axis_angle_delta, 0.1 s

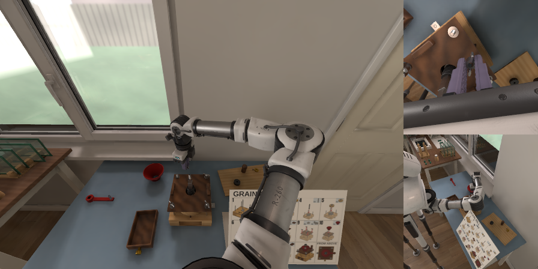R 677 171 213, 1 -1 -100, 98 -19 1, 14. Base. Camera 255 16 725, 79 15 -60, 18 -98 0

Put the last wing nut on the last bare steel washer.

position: -1.4 3.3 -0.7; rotation: 0.06 0.01 1.00 8.5; gripper: 0.0
base: 0.0 0.0 0.0
